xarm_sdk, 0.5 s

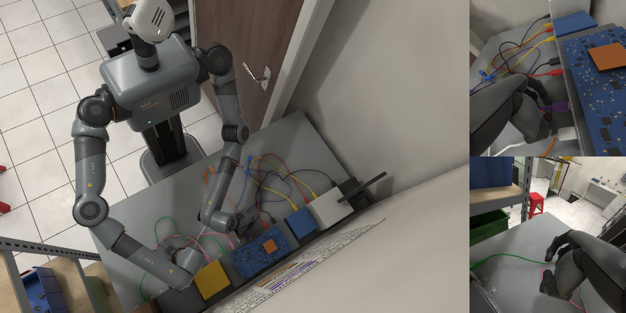R 545 -278 110, 16 -27 -95, -95 -29 -8, 6, tips 17 30 108, 25 62 109, 6 44 75, -13 40 67. L 603 59 32, 33 -11 -94, 27 -94 20, 4, tips 18 -32 108, 25 -61 109, 6 -44 75, -13 -40 67. Base. Camera 674 -149 1342, -26 25 -93, 53 84 7
right.set_servo_cartesian([544.7, -278.2, 109.7, -175.5, -17.6, -74.2])
right.set_gripper_position(52)
right.move_thumb(16.7, 30.4, 107.8)
right.move_index(25.3, 61.6, 109.2)
right.move_middle(5.6, 43.9, 75.0)
right.move_ring(-13.1, 40.0, 66.8)
left.set_servo_cartesian([602.6, 58.7, 32.4, 168.0, -16.3, 19.3])
left.set_gripper_position(36)
left.move_thumb(17.6, -31.9, 108.0)
left.move_index(25.2, -61.2, 108.9)
left.move_middle(5.6, -43.7, 74.9)
left.move_ring(-13.1, -40.3, 66.5)
base.move(0.0, 0.0, 0.0)

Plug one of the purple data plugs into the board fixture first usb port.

right.set_servo_cartesian([544.6, -278.4, 109.8, -175.5, -17.6, -74.2])
right.set_gripper_position(55)
right.move_thumb(16.3, 29.9, 107.8)
right.move_index(25.4, 61.4, 109.3)
right.move_middle(5.6, 43.9, 75.1)
right.move_ring(-13.2, 40.0, 66.9)
left.set_servo_cartesian([603.9, 59.2, 29.9, 167.9, -16.3, 19.3])
left.set_gripper_position(37)
left.move_thumb(17.6, -32.0, 108.2)
left.move_index(25.2, -61.2, 109.0)
left.move_middle(5.6, -43.8, 74.8)
left.move_ring(-13.2, -40.3, 66.7)
